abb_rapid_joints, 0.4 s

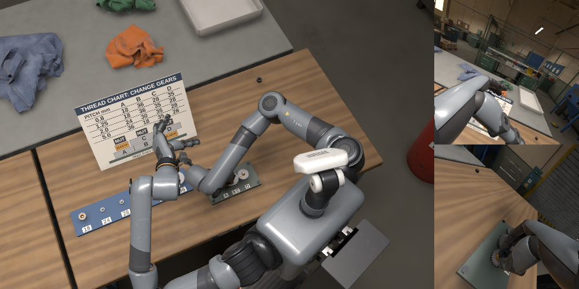R joints 78 20 -100 98 88 -100 -160, 410 -19 930, 0 0 -100, -25 -97 0, 19, tips 17 29 124, 25 65 125, 6 65 125, -13 40 66. L joints 23 61 5 127 -102 58 -103, 486 84 1363, 15 -88 -45, -99 -15 -4, 96, tips 17 13 122, 29 -106 124, 6 -107 125, -18 -107 121. Torso joints 798. Base. Camera -66 464 2581, 32 -31 -89, -69 -73 0
T_ROB_R: MoveAbsJ [78.0,19.7,-99.5,97.7,87.8,-99.7,-159.9], vmax, fine, tool0;
T_ROB_R: g_MoveTo 19.1;
T_ROB_R: Set_thumb [16.8,29.2,123.9];
T_ROB_R: Set_index [25.1,64.8,124.9];
T_ROB_R: Set_middle [5.6,64.8,124.7];
T_ROB_R: Set_ring [-13.1,40.0,66.2];
T_ROB_L: MoveAbsJ [23.2,61.0,4.8,127.1,-102.4,57.7,-103.3], vmax, fine, tool0;
T_ROB_L: g_MoveTo 96.0;
T_ROB_L: Set_thumb [16.8,12.6,122.0];
T_ROB_L: Set_index [29.1,-105.9,123.5];
T_ROB_L: Set_middle [5.6,-106.9,124.6];
T_ROB_L: Set_ring [-18.0,-107.0,121.0];
Set_torso [797.9];
Set_base [0.0,0.0,0.0];

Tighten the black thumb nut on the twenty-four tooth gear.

T_ROB_R: MoveAbsJ [76.5,20.0,-96.8,94.3,92.5,-99.7,-153.0], vmax, fine, tool0;
T_ROB_R: g_MoveTo 1.8;
T_ROB_R: Set_thumb [17.9,40.0,120.7];
T_ROB_R: Set_index [25.0,58.8,123.1];
T_ROB_R: Set_middle [5.6,60.5,123.0];
T_ROB_R: Set_ring [-13.1,40.0,64.2];
Set_base [0.0,-0.1,0.0];
